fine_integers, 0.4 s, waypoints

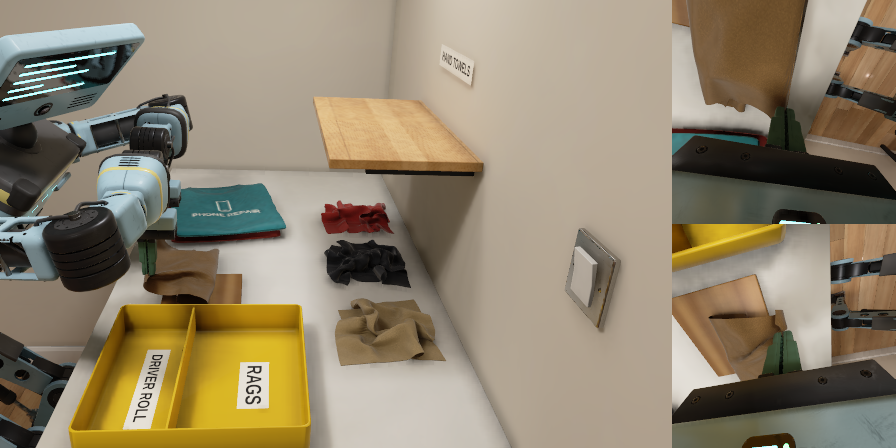R 399 -87 76, -1 1 -100, -100 -1 1, 2. L 386 82 75, 0 1 -100, -100 0 0, 2. Base. Camera 627 -1196 661, 12 91 -40, 99 -10 5
39893,-8695,7636,22243,-22122,-202,181,38628,8245,7492,-22146,22198,139,182,0,0,0

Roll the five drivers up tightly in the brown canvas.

39702,-8751,5279,22102,-22200,-406,439,38412,8289,4680,-22276,22326,312,501,-16,4,0
